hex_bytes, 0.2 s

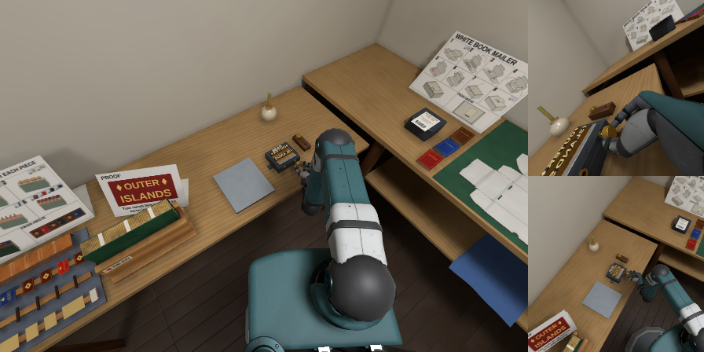R 165 888 617, -56 25 79, 83 7 56, 11, tips 15 28 124, 16 63 125, 7 45 63. Base. Head -2 58. Camera 923, 0 85 53, 100 0 0

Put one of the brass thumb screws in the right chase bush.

80B803841815800854FFF8008008007FB7F17FF800800800800800800800800
